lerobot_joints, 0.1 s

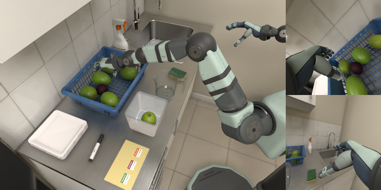R joints 144 45 72 134 44 25 19, 466 -31 328, 35 70 -62, 92 -14 36, 81, tips 13 -10 103, 18 89 104, 3 90 105, -11 90 102. L joints 142 14 -32 85 3 -1 21, 587 553 202, 28 16 -95, -62 -72 -31, 75, tips 13 4 104, 18 -83 105, 3 -83 105, -10 -84 102. Torso joints 749. Camera -156 652 842, 62 -24 -74, -37 -93 -1
{"right_j1.pos": 144.0, "right_j2.pos": 45.5, "right_j3.pos": 72.0, "right_j4.pos": 134.1, "right_j5.pos": 44.4, "right_j6.pos": 24.7, "right_j7.pos": 19.0, "right_grip.pos": 100, "right_thumb_x.pos": 12.5, "right_thumb_y.pos": -10.3, "right_thumb_z.pos": 103.3, "right_index_x.pos": 17.8, "right_index_y.pos": 89.0, "right_index_z.pos": 104.3, "right_middle_x.pos": 3.3, "right_middle_y.pos": 89.6, "right_middle_z.pos": 105.3, "right_ring_x.pos": -10.6, "right_ring_y.pos": 89.9, "right_ring_z.pos": 102.2, "left_j1.pos": 142.0, "left_j2.pos": 13.7, "left_j3.pos": -32.0, "left_j4.pos": 85.4, "left_j5.pos": 2.5, "left_j6.pos": -1.3, "left_j7.pos": 20.8, "left_grip.pos": 92, "left_thumb_x.pos": 13.0, "left_thumb_y.pos": 4.1, "left_thumb_z.pos": 104.4, "left_index_x.pos": 17.6, "left_index_y.pos": -82.6, "left_index_z.pos": 105.0, "left_middle_x.pos": 3.4, "left_middle_y.pos": -83.3, "left_middle_z.pos": 105.1, "left_ring_x.pos": -10.4, "left_ring_y.pos": -83.7, "left_ring_z.pos": 102.1, "t1.pos": 749.1}

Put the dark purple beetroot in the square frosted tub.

{"right_j1.pos": 144.0, "right_j2.pos": 45.5, "right_j3.pos": 72.0, "right_j4.pos": 134.2, "right_j5.pos": 44.4, "right_j6.pos": 24.7, "right_j7.pos": 19.0, "right_grip.pos": 100, "right_thumb_x.pos": 12.5, "right_thumb_y.pos": -10.3, "right_thumb_z.pos": 103.3, "right_index_x.pos": 17.8, "right_index_y.pos": 89.0, "right_index_z.pos": 104.3, "right_middle_x.pos": 3.3, "right_middle_y.pos": 89.6, "right_middle_z.pos": 105.3, "right_ring_x.pos": -10.6, "right_ring_y.pos": 89.9, "right_ring_z.pos": 102.2, "left_j1.pos": 135.6, "left_j2.pos": 18.4, "left_j3.pos": -32.2, "left_j4.pos": 77.0, "left_j5.pos": -4.5, "left_j6.pos": -1.2, "left_j7.pos": 12.9, "left_grip.pos": 91, "left_thumb_x.pos": 13.0, "left_thumb_y.pos": 3.5, "left_thumb_z.pos": 104.4, "left_index_x.pos": 17.6, "left_index_y.pos": -81.6, "left_index_z.pos": 105.0, "left_middle_x.pos": 3.4, "left_middle_y.pos": -82.5, "left_middle_z.pos": 105.1, "left_ring_x.pos": -10.4, "left_ring_y.pos": -83.4, "left_ring_z.pos": 102.1, "t1.pos": 749.1}
